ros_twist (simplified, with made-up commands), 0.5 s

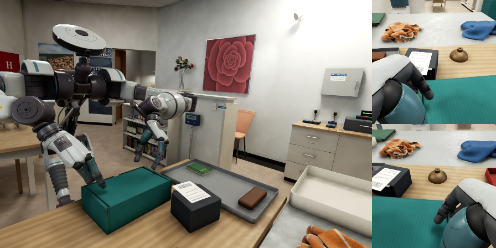R 701 -185 941, -3 52 -85, 99 -12 -11, 41, tips 22 16 153, 22 101 155, 9 54 93. L 703 2 942, 4 -51 -86, -98 -17 5, 43, tips 22 -15 153, 21 -102 154, 9 -55 93. Camera 1271 -435 1238, -64 74 -20, 74 67 7

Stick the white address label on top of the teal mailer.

right_twist: {linear: {x: 0.068, y: 0.007, z: 0.017}, angular: {x: -0.19, y: -0.18, z: 0.23}}
right_gripper: {position: 0.014}
right_thumb: {thumb_x: 0.000, thumb_y: 0.027, thumb_z: 0.000}
right_index: {index_x: 0.003, index_y: -0.034, index_z: 0.000}
right_middle: {middle_x: 0.000, middle_y: 0.000, middle_z: 0.000}
left_twist: {linear: {x: 0.095, y: 0.031, z: 0.026}, angular: {x: 0.34, y: -0.58, z: -0.11}}
left_gripper: {position: 0.015}
left_thumb: {thumb_x: 0.000, thumb_y: -0.027, thumb_z: 0.000}
left_index: {index_x: 0.003, index_y: 0.034, index_z: 0.000}
left_middle: {middle_x: 0.000, middle_y: 0.000, middle_z: 0.000}
